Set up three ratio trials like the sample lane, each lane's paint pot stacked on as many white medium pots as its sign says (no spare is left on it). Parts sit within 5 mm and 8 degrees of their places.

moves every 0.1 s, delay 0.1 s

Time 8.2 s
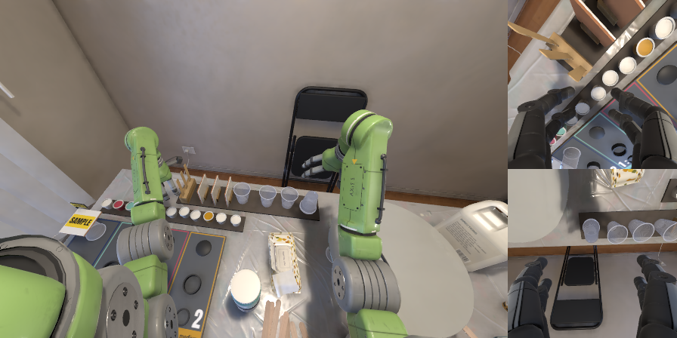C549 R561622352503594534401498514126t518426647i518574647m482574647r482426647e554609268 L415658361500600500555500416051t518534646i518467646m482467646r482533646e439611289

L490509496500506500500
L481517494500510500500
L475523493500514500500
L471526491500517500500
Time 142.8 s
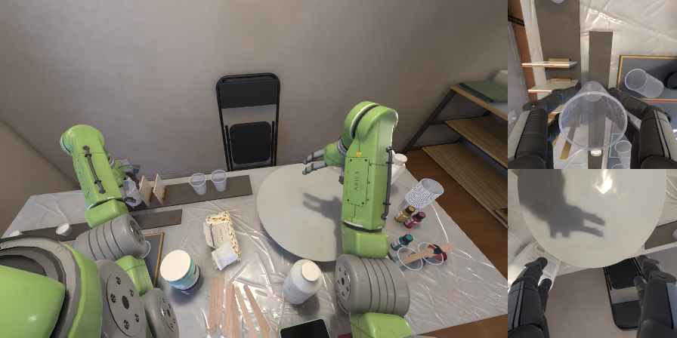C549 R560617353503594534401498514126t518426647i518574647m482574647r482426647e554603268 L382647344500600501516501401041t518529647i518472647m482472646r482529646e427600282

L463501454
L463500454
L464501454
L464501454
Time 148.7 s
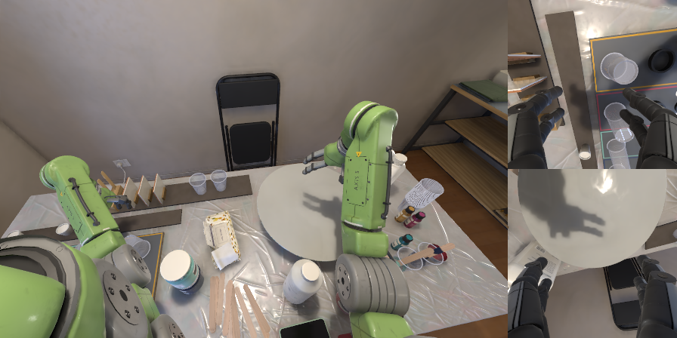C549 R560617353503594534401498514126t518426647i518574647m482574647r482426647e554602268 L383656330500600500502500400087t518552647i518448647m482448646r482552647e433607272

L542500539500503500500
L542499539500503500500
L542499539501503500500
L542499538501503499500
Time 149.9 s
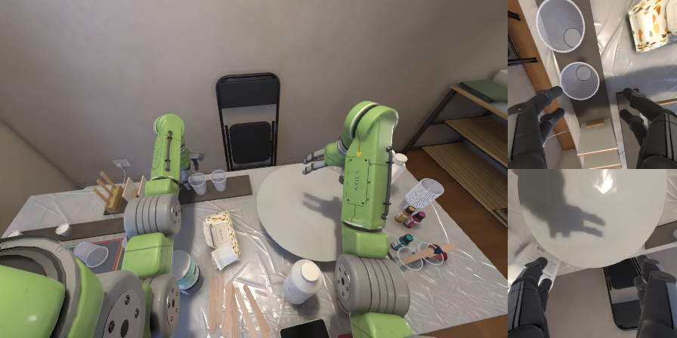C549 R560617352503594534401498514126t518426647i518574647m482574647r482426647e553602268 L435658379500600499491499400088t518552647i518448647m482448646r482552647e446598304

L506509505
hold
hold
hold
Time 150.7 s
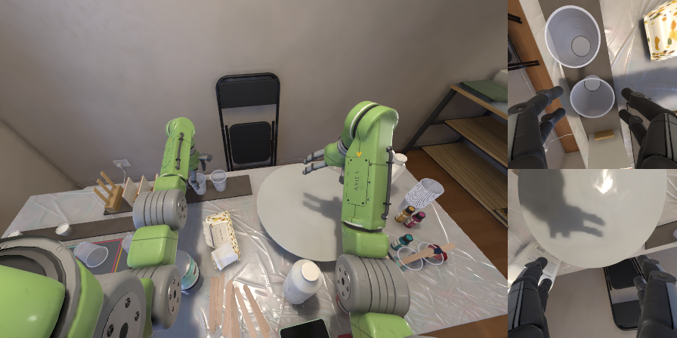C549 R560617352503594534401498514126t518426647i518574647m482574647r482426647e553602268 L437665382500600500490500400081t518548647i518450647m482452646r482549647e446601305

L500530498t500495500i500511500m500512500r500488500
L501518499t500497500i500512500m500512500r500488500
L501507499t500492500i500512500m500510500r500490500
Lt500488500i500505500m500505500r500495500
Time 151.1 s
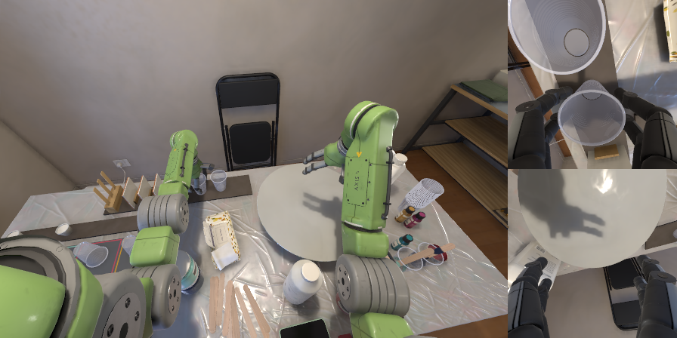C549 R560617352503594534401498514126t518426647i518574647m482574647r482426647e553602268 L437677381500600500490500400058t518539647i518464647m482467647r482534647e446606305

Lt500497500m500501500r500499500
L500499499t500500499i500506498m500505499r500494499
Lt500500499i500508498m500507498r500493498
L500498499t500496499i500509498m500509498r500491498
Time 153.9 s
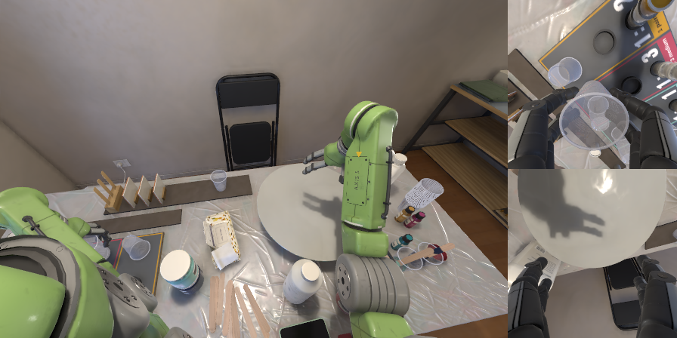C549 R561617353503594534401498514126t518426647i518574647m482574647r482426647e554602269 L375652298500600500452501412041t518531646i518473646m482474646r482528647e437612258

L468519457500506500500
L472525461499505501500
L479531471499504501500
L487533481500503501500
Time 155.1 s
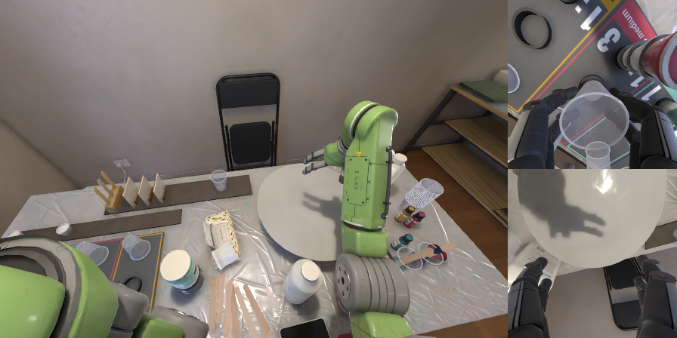C549 R561617353503594534401498514126t518426647i518574647m482574647r482426647e554602269 L358672276500600500441500419041t518531646i518473646m482474646r482528647e430625255

L500510500
L500510500
L500508499
L501506499
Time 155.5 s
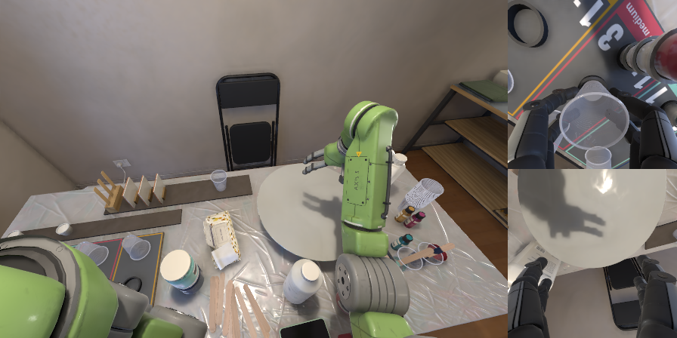C549 R561617353503594534401498514126t518426647i518574647m482574647r482426647e554602269 L358676276500600500441500419041t518531646i518473646m482474646r482528647e431626255

hold
hold
hold
Lt500499499i500503499m500503499r500496499
Lt500499500i500501500m500501500r500499500
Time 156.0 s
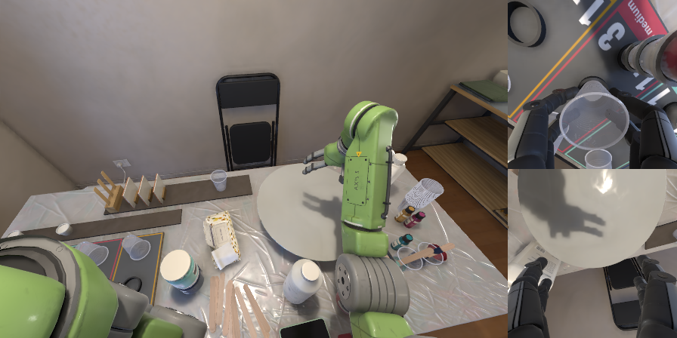C549 R561617353503594534401498514126t518426647i518574647m482574647r482426647e554602269 L358677276500600500441500419042t518531646i518473646m482474646r482528647e431627255

L500498499t500501500i500499500m500499500r500501500
Lt500502500i500498500m500498500r500501500
L500495499t500503500i500498500m500498500r500502500
L501492499t500503500i500497500m500497500r500503500
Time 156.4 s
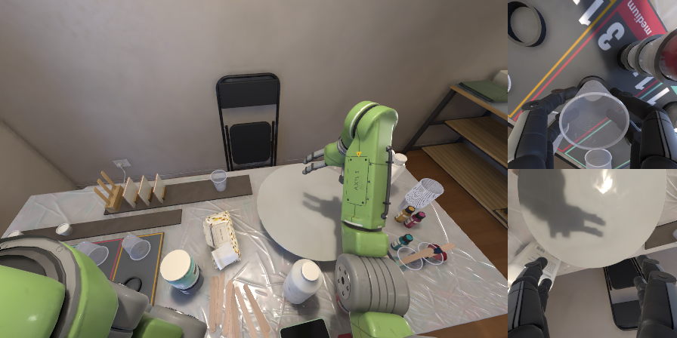C549 R561617353503594534401498514126t518426647i518574647m482574647r482426647e554602269 L358676276500600500441500419046t518533646i518471646m482472646r482530647e431626255

L501487499t500508500i500490500m500489500r500509500
L501482499t500513500i500485500m500484500r500514500
L500469499t500516500i500482500m500481500r500517499
L502460501t500512500i500486500m500486500r500514499
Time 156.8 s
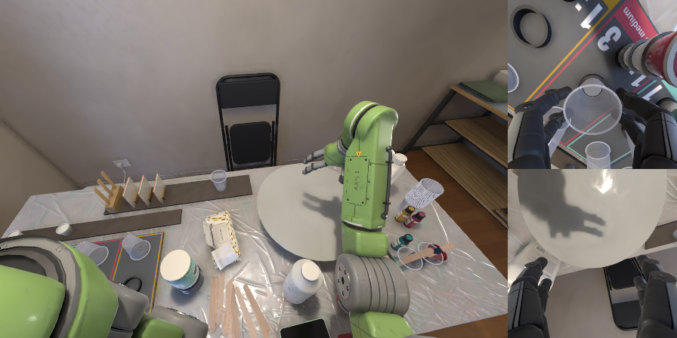C549 R561617353503594534401498514126t518426647i518574647m482574647r482426647e554602269 L358669276500600500441500419074t518547646i518457647m482457647r482543647e430623255

L510462509t500505500
L520472519t500501500i500496500m500496500r500504500
L530484530
L536492538
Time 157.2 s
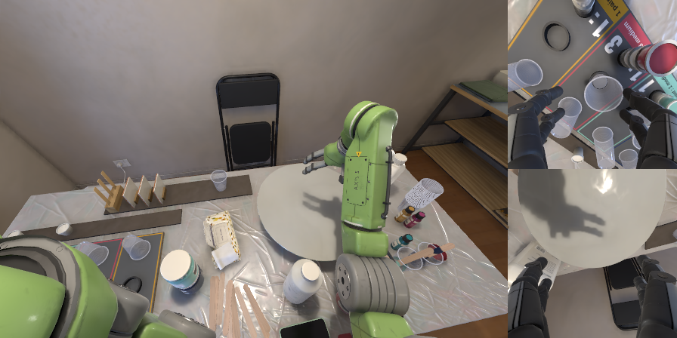C549 R561617353503594534401498514126t518426647i518574647m482574647r482426647e554602269 L363657282500600500441500419087t518552646i518449647m482449647r482552646e432617256

L539497541
L540499541
L540500541
L540500541
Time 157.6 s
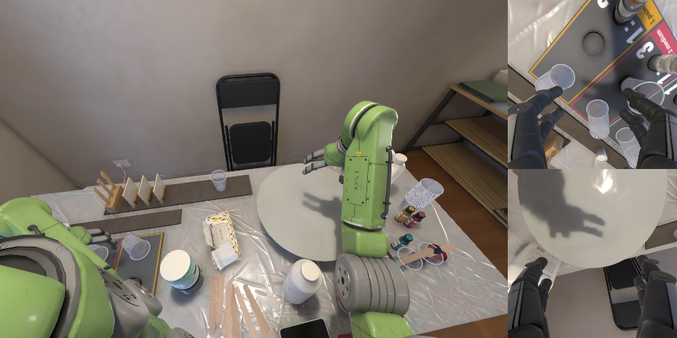C549 R560617353503594534401498514126t518426647i518574647m482574647r482426647e553602269 L381656301499600500441499419087t518552646i518448647m482448647r482552646e441614257

L539500541
L539500542
L540500542
L540500542
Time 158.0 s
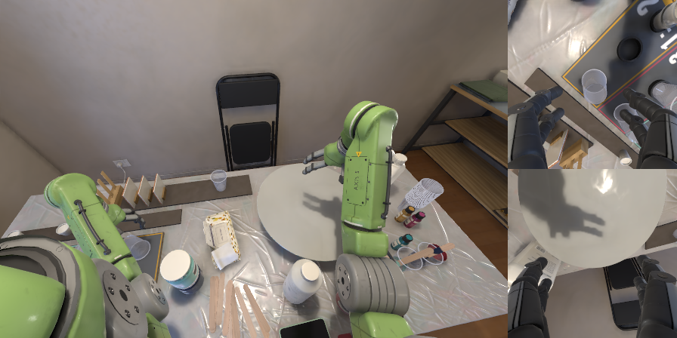C549 R560617353503594534401498514126t518426647i518574647m482574647r482426647e553602269 L395656316500600500441499419087t518552646i518448647m482448647r482552646e443612259

L539500541
L539500541
L540500542
L539500542
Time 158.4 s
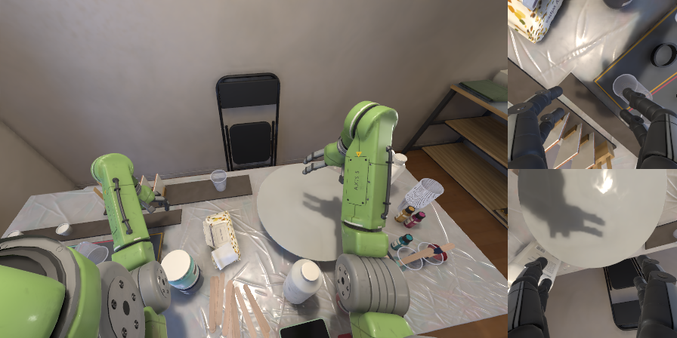C549 R560617353503594534401498514126t518426647i518574647m482574647r482426647e553602268 L411656333500600499441499419087t518552646i518448647m482448647r482552646e444610265

L539499542
L539499542
L539499541
L539499542
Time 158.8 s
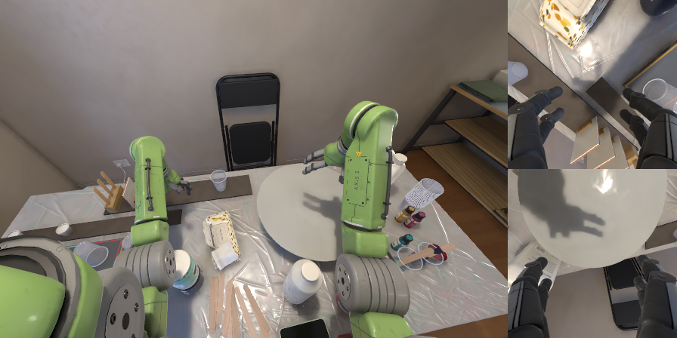C549 R560617353503594534401498514126t518426647i518574647m482574647r482426647e553602268 L429656353500600499441499419087t518552646i518448647m482448647r482552646e446607279

L539499542
L539499542
L539499542
L539500542
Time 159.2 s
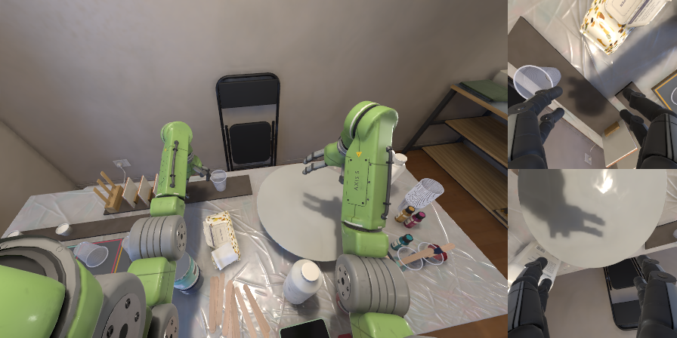C549 R560617352503594534401498514126t518426647i518574647m482574647r482426647e553602268 L443656368500600499442499419087t518552646i518448647m482448647r482552646e449604290

L538503541
L536506538
L526510528
L515512516
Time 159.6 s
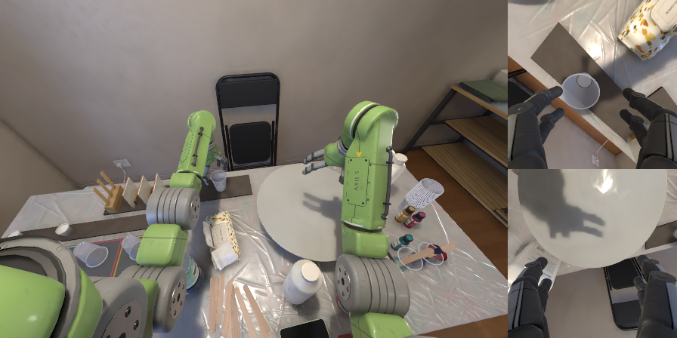C549 R560617352503594534401498514126t518426647i518574647m482574647r482426647e553602268 L458658384500600499442499419087t518552646i518448647m482448647r482552646e454599305

L505508506
hold
L499499499
hold
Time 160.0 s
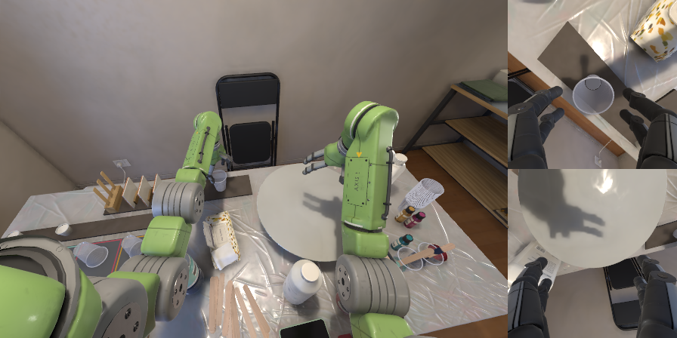C549 R560617352503594534401498514126t518426647i518574647m482574647r482426647e553602268 L460661387500600500441500419087t518552646i518448647m482448647r482552646e456598309

hold
hold
hold
L499500499
hold
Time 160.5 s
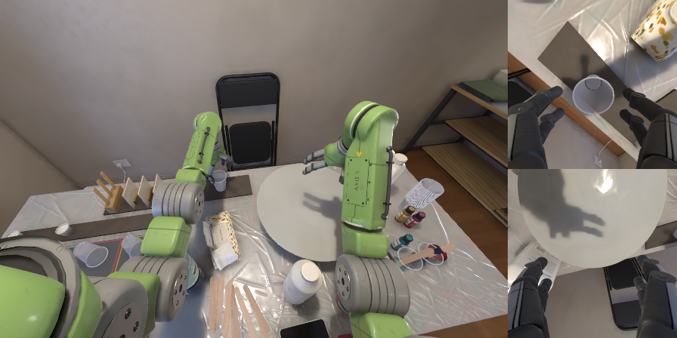C549 R560617352503594534401498514126t518426647i518574647m482574647r482426647e553602268 L460661387500600500441500419087t518552646i518448647m482448647r482552646e456599309

hold
hold
L500508498t500492500i500506500m500505500r500494500
L499518498t500486500i500511500m500511500r500488500
L499530497i500512500m500512500r500487500
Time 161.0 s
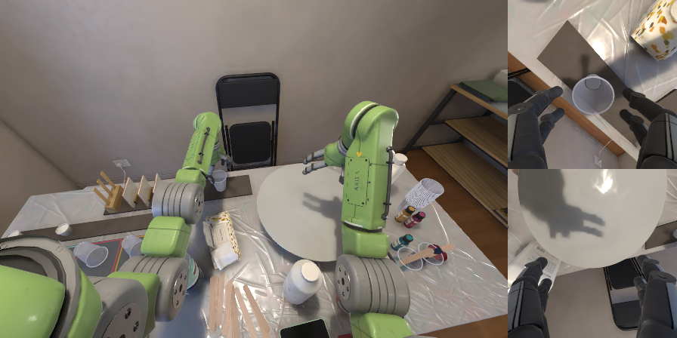C549 R560617352503594534401498514126t518426647i518574647m482574647r482426647e553602268 L460662387500600500441500419084t518550646i518449647m482449647r482551646e456599309

L499535498t500494500i500512500m500512500r500488500
L500530498t500497500i500512500m500512500r500488500
L500519499t500493500i500512500m500512500r500488500
L501508499t500489500i500505500m500505500r500495500
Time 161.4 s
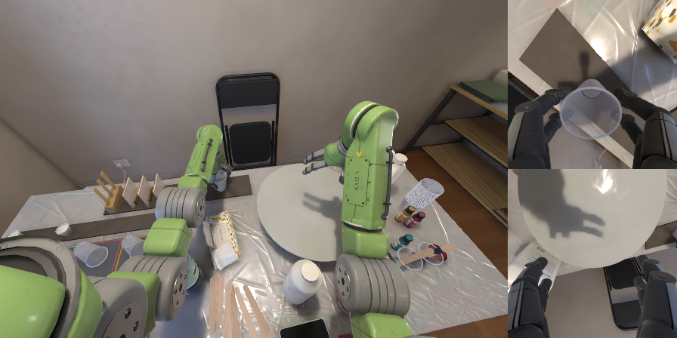C549 R560617352503594534401498514126t518426647i518574647m482574647r482426647e553602268 L460676386500600500441500419057t518538646i518465647m482464647r482535646e456605309

Lt500495500i500505500m500505500r500495500
Lt500500499i500501500m500501500r500499500
Lt500498499i500507498m500507498r500494499
Lt500495499i500508498m500508498r500493498
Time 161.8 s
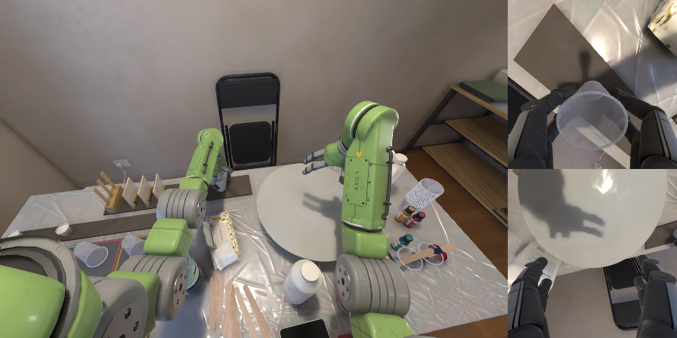C549 R560617352503594534401498514126t518426647i518574647m482574647r482426647e553602268 L460678386500600500441500419045t518532646i518470647m482470647r482529647e456606309

L500497499
L500490498i500506499m500505499r500494499
L503481495
L511469486m500506499
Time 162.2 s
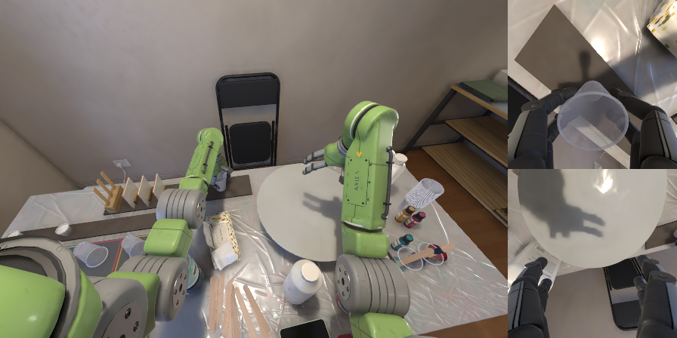C549 R560617352503594534401498514126t518426647i518574647m482574647r482426647e553602268 L460675386500600500441500419042t518530646i518472646m482472646r482528646e456605308

L519462476
L525460469
L528461465
L529463464
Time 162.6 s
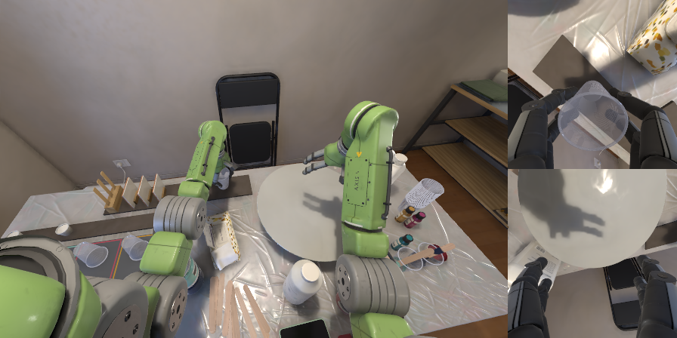C549 R560617352503594534401498514126t518426647i518574647m482574647r482426647e553602268 L466663378500600501441501419042t518530646i518472646m482472646r482528646e458603300

L528466466
L522474473
L515482481
L508491490
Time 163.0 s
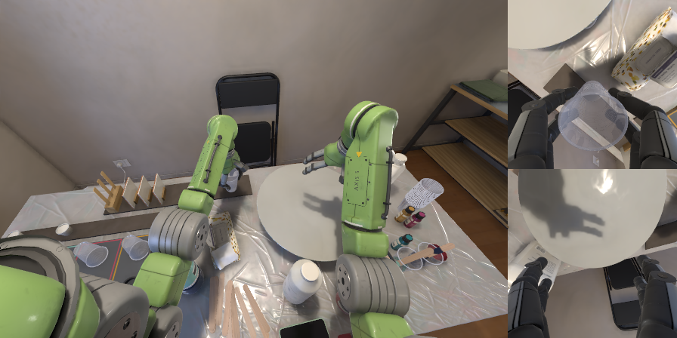C549 R560617353503594534401498514126t518426647i518574647m482574647r482426647e553602268 L478648365500600501441501419042t518530646i518472646m482472646r482528646e462597289

hold
L500499499
hold
hold
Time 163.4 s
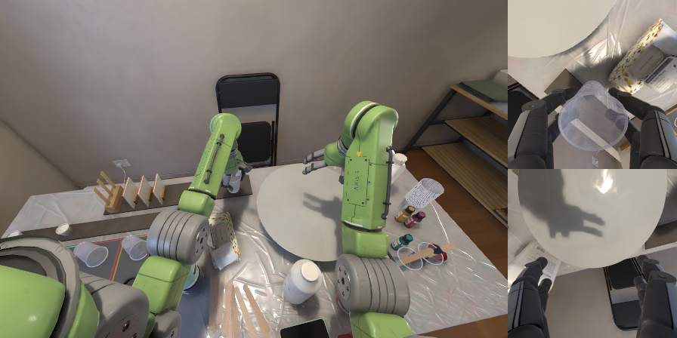C549 R560617352503594534401498514126t518426647i518574647m482574647r482426647e553602268 L479647363500600500441500419042t518530646i518472646m482472646r482528646e462597289

hold
B498502500
B494506500
B488512500
B481519500
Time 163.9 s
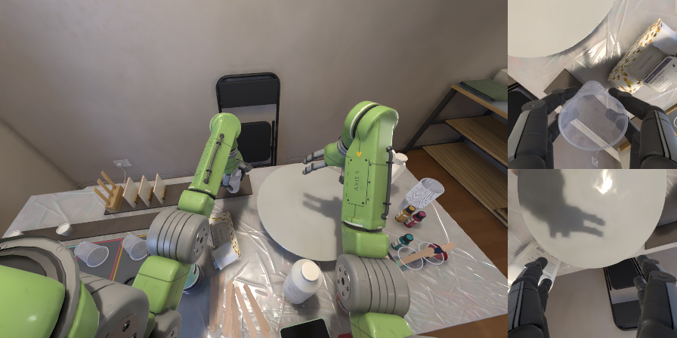C549 R560617352503594534401498514126t518426647i518574647m482574647r482426647e552602267 L479647363500600500441500419042t518530646i518472646m482472646r482528646e461596288

B474526500
B468533500
B462538500
B458542500
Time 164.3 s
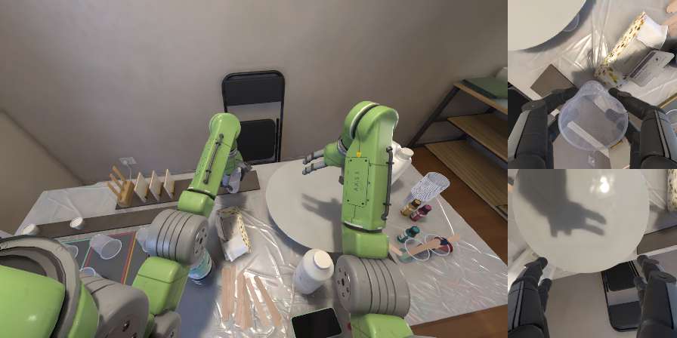C549 R560617352503594534401498514126t518426647i518574647m482574647r482426647e552602267 L478647363500600500441500419042t518530646i518472646m482472646r482528646e461596288

B455545500
B452548500
B449550500
B448552501
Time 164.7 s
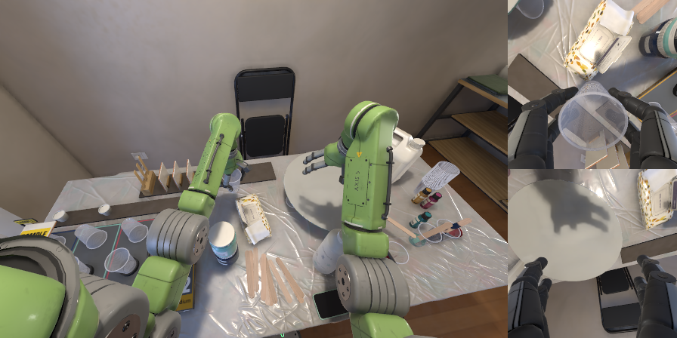C549 R560617352503594534401498514126t518426647i518574647m482574647r482426647e553602268 L479647363500600500441500419042t518530646i518472646m482472646r482528646e462597288

B448552501
B449551500
B451549500
B453547500
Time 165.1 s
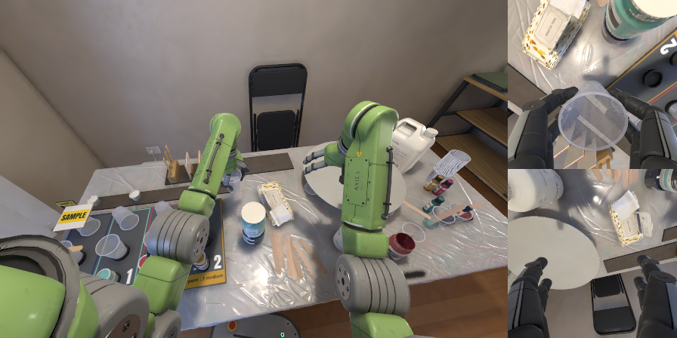C549 R561617353503594534401498514126t518426647i518574647m482574647r482426647e551602266 L479647364500600500441500419042t518530646i518472646m482472646r482528646e460597287

B456544500
B460540500
B466535500
B471529500
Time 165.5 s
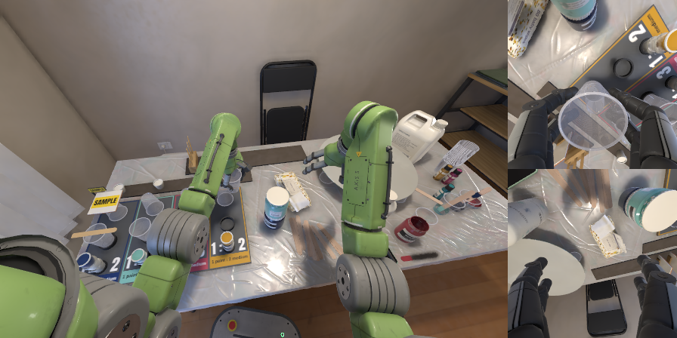C549 R561617353503594534401498514126t518426647i518574647m482574647r482426647e552603267 L480647364500600500441501419042t518530646i518472646m482472646r482528646e461597288

B477523500
B484516501
B491509500
hold
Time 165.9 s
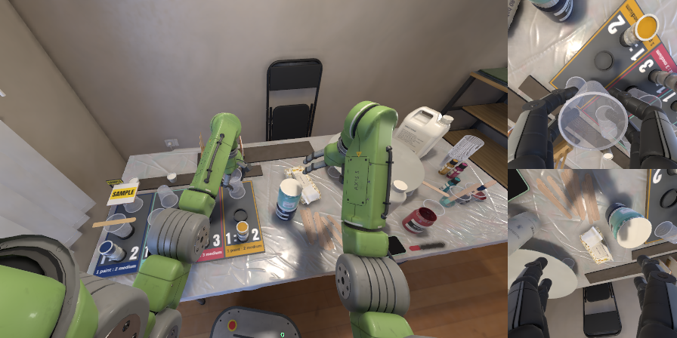C549 R561617353503594534401499514126t518426647i518574647m482574647r482426647e554603269 L480647364501600500441501419042t518530646i518472646m482472646r482528646e463597290

hold
hold
hold
hold
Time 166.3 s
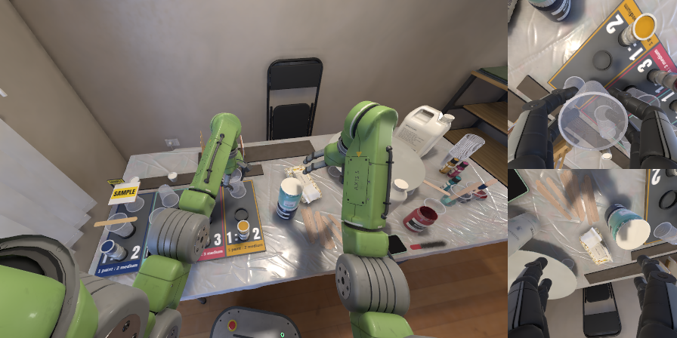C549 R560617352503594534401498514126t518426647i518574647m482574647r482426647e553602268 L479647363500600500441500419042t518530646i518472646m482472646r482528646e461597288

L498498497500500500500
L499499498
hold
hold
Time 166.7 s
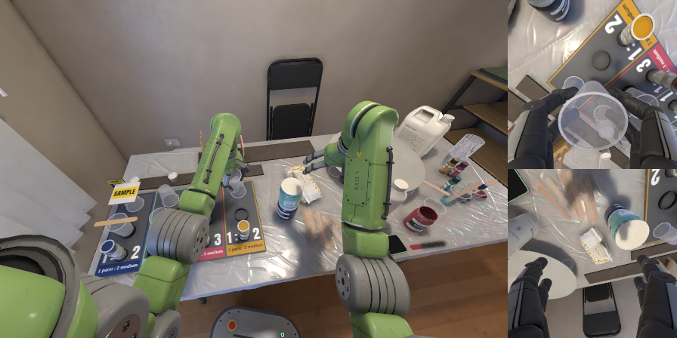C549 R560617352503594534401498514126t518426647i518574647m482574647r482426647e553602268 L479647363500600500441500419042t518530646i518472646m482472646r482528646e462597289

hold
L502507494
L505516487m500504499r500494498
L510529479
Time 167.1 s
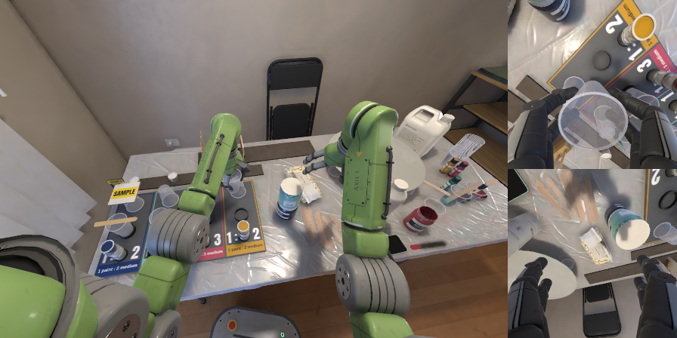C549 R560617352503594534401498514126t518426647i518574647m482574647r482426647e553602268 L479648363500600500441500419042t518530646i518472646m482472646r482528646e462597288

L514538473
L514542472r500494499
L511539477
L507530485
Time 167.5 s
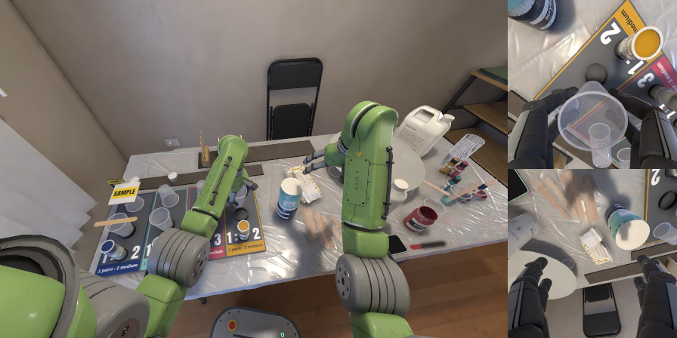C549 R560617353503594534401498514126t518426647i518574647m482574647r482426647e553602268 L485664352500600500441500419041t518530646i518472646m482472646r482528646e462607278

L503520493
L501510497
hold
hold
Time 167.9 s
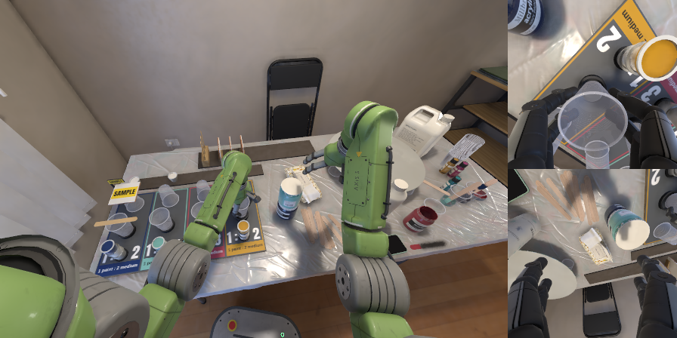C549 R560617353503594534401498514126t518426647i518574647m482574647r482426647e553602268 L486672350500600500441500419041t518530646i518472646m482472646r482527646e462609276

hold
hold
L499503500
L498507500
L499510500
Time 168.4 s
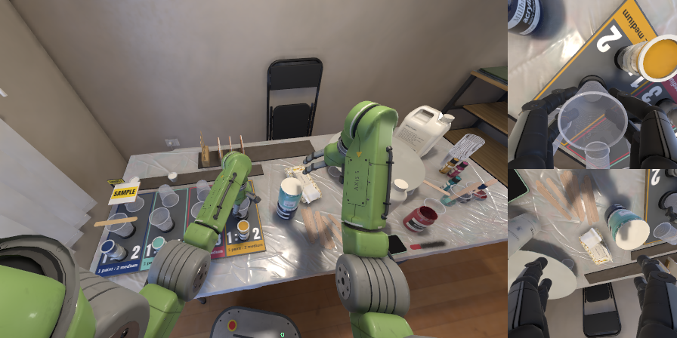C549 R560617353503594534401498514126t518426647i518574647m482574647r482426647e553602268 L486673350500600500441500419041t518530646i518472646m482472646r482527646e462610276

L500511500
L500509499
L499505499
L500502499
